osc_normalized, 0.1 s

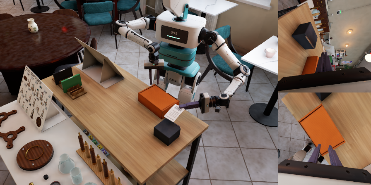R 422 3 949, 4 9 -99, 48 -87 -6, 34. L 561 260 951, 56 -81 -18, 11 -14 98, 0. Base. Camera 1595 566 1943, -66 -39 -64, -51 86 1

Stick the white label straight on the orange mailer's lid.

[0.018, -0.057, 0.013, 0.028, 0.002, -0.197, 0.46, -0.101, -0.129, -0.008, -0.005, 0.020, 0.005, 1.00, 0.000, 0.000, 0.000]
